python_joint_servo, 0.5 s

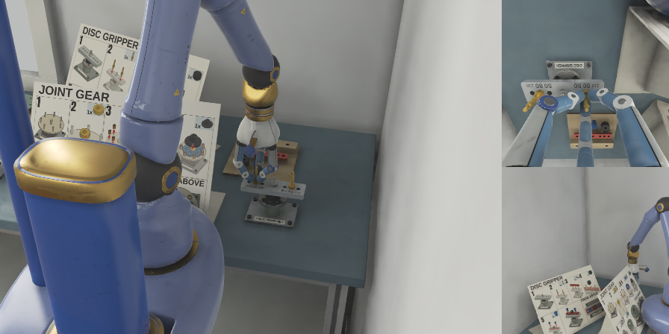R joints 23 12 -2 135 1 33 -87, 341 -132 106, 0 0 -100, 49 87 0, 7, tips 0 -10 146, 11 6 146, -9 6 146. Torso joints 575. Base. Camera -718 -334 860, 81 16 -56, 21 -98 2
arm.servo_j([0.404, 0.203, -0.042, 2.358, 0.022, 0.584, -1.517])
arm.gripper.move(0.007)
arm.move_thumb(0.000, -0.010, 0.146)
arm.move_index(0.011, 0.006, 0.146)
arm.move_middle(-0.009, 0.006, 0.146)
torso.move(0.575)
base.move(0.000, 0.000, 0.000)

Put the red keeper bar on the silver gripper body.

arm.servo_j([0.404, 0.201, -0.042, 2.358, 0.021, 0.586, -1.517])
arm.gripper.move(0.022)
arm.move_thumb(0.000, -0.018, 0.146)
arm.move_index(0.017, 0.010, 0.147)
arm.move_middle(-0.017, 0.010, 0.146)
